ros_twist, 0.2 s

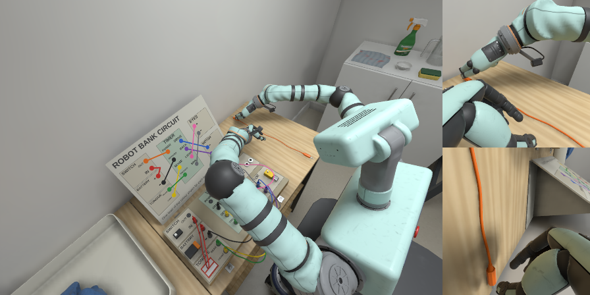R 725 -210 876, 73 0 -68, 0 100 0, 12, tips 13 22 104, 12 57 105, 5 37 63. L 530 -133 917, -48 -56 -68, -81 58 9, 11, tips 13 -22 104, 13 -56 105, 5 -36 62. Base. Camera 221 390 1568, 48 -43 -77, -74 -67 -9

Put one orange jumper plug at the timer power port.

right_twist: {linear: {x: 0.002, y: 0.008, z: 0.001}, angular: {x: 0.00, y: 0.00, z: 0.00}}
right_gripper: {position: 0.012}
right_thumb: {thumb_x: 0.000, thumb_y: 0.000, thumb_z: 0.000}
right_index: {index_x: 0.000, index_y: 0.000, index_z: 0.000}
right_middle: {middle_x: 0.000, middle_y: 0.000, middle_z: 0.000}
left_twist: {linear: {x: 0.005, y: 0.009, z: -0.002}, angular: {x: 0.00, y: 0.00, z: 0.00}}
left_gripper: {position: 0.011}
left_thumb: {thumb_x: 0.000, thumb_y: 0.000, thumb_z: 0.000}
left_index: {index_x: 0.000, index_y: 0.000, index_z: 0.000}
left_middle: {middle_x: 0.000, middle_y: 0.000, middle_z: 0.000}
cmd_vel: {linear: {x: 0.000, y: 0.000}, angular: {z: 0.00}}
